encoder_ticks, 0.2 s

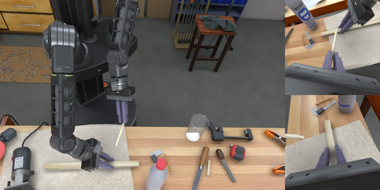R joints -3 47 -45 89 62 55 59, 598 -321 23, 34 44 -83, 79 -61 -1, 21. L joints -51 42 -9 105 129 -20 24, 511 -184 120, 49 -28 -82, -81 -50 -31, 8. Torso joints 536. Camera 900 -497 940, -42 45 -79, 66 75 7
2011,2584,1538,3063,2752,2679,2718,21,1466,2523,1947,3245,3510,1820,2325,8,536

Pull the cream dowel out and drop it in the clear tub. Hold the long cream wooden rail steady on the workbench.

2012,2584,1539,3064,2753,2679,2718,0,1527,2487,2005,3232,3501,1760,2180,0,536
